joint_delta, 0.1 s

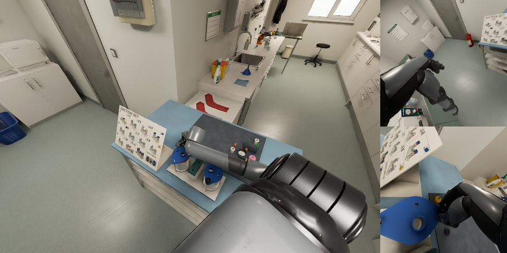R joints -3 40 -21 104 7 -61 53, 523 -347 165, -1 1 -100, 94 -35 -1, 19, tips 16 29 123, 25 66 124, 6 63 125, -13 40 63. L joints -24 71 65 127 90 -97 16, 370 481 602, 0 0 -100, -100 0 0, 96, tips 17 13 122, 29 -106 123, 6 -107 125, -18 -107 121. Torso joints 928. Base. Head -38 45. Camera 114 -51 826, 56 -44 -71, -62 -79 0

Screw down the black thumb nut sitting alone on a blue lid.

R535393508457354347679485t502514496i499491498m500491497r500500498 L500500500501500500501500 B500500500 E500500
